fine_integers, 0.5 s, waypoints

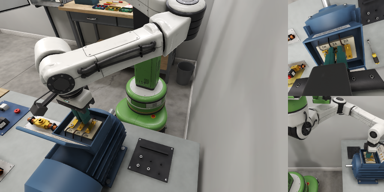R 734 105 260, 0 0 -100, 1 100 0, 9. Base. Camera 928 402 664, -64 -27 -71, -39 92 0
73400,10456,25963,-177,-31393,-14,920,0,0,0

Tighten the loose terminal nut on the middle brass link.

73372,10474,26028,-673,-31386,-14,2420,2,5,1
